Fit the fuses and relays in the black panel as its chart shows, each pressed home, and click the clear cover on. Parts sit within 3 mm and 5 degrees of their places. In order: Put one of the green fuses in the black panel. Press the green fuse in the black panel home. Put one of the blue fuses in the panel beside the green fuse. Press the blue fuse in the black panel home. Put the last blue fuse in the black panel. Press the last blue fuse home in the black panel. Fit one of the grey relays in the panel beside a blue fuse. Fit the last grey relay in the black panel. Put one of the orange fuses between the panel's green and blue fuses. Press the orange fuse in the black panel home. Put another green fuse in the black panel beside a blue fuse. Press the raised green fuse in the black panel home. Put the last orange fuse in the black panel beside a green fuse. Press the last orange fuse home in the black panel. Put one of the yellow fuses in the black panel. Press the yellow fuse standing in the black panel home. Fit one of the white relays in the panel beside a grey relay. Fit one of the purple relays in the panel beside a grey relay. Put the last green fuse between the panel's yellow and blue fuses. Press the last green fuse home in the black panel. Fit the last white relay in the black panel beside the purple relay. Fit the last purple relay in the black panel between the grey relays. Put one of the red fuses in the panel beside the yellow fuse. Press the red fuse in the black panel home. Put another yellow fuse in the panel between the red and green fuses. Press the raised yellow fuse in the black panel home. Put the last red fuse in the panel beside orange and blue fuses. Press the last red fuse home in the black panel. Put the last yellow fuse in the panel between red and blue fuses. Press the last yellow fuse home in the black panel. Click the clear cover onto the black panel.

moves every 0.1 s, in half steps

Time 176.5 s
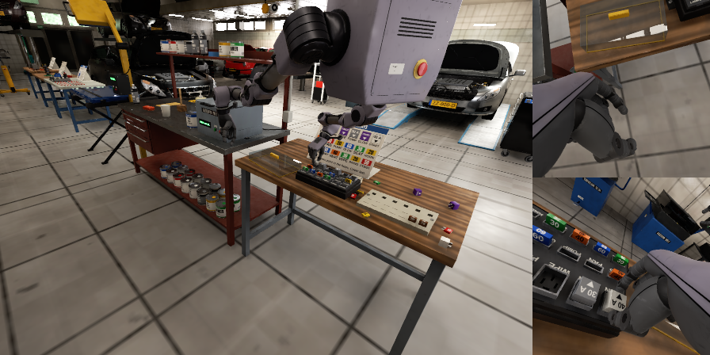C527 R574639576497600498418496442011t515528623i522564625m505545562r488543555l472540551e607559523 L453603546489582443463444426024t515480624i523427625m505456574r489460566l473462559e491535492

hold
R502508498t502513496i499486495
Rt501500500i500499500
R502504498t500499500i500501500
R502498498
R502490498t501500500
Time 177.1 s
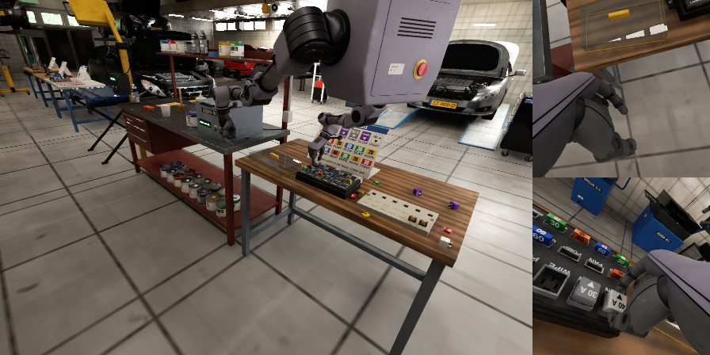C527 R574639576497600498418497442014t514526624i522566625m505545562r488543555l472540551e608559523 L453603546489582443463444426024t515480624i523427625m505456574r489460566l473462559e491535492

R500482498t501499500i500501500
R500470500t501497500i500503500
R506460499502500498500
R539464480510496486500m500499503r500499503l500499502
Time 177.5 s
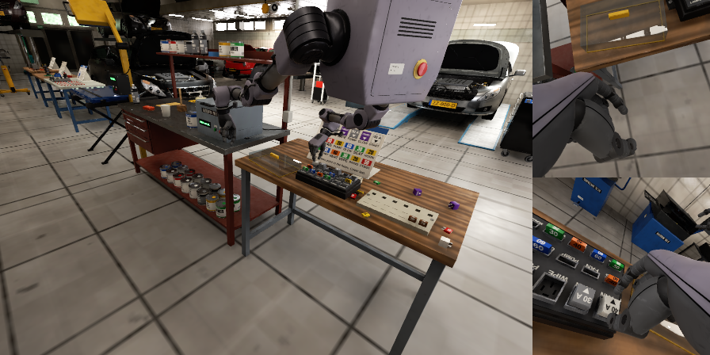C527 R574633576498600499418498442018t515523624i522568625m505545562r488543555l472540551e610562519 L453603546489582443463444426024t515480624i523427625m505456574r489460566l473462559e491535492

R574474459517488472500i500501500m500498507r500499505l501498505
R597486445521482461500i500501500m500498508r500499506l501498507
R607494443522474457500t500500501m500499507r500499506l500499505
R613500442522468455500m500501505r500499505l500500504
